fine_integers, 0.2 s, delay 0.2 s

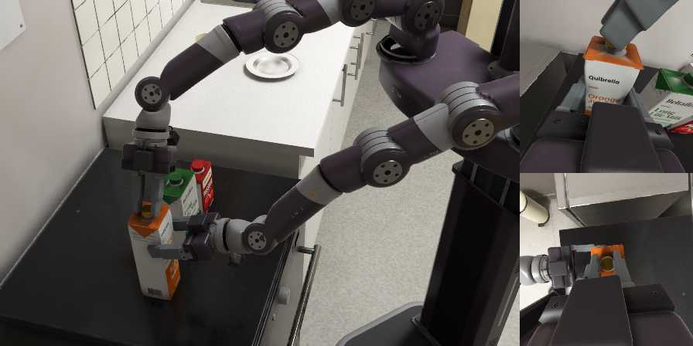R 704 -174 248, 34 40 -85, 76 -65 0, 26. L 686 -163 161, 69 -67 -27, -70 -72 0, 68. Camera 957 729 1092, -38 -67 -64, -87 50 -1
70358,-17402,24758,-25626,-11759,-7228,2612,68620,-16293,16075,20331,-8250,15482,6777

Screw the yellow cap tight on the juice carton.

70423,-17479,24608,-28944,-4959,-8217,1706,68561,-16284,16001,20328,-8316,15480,6198
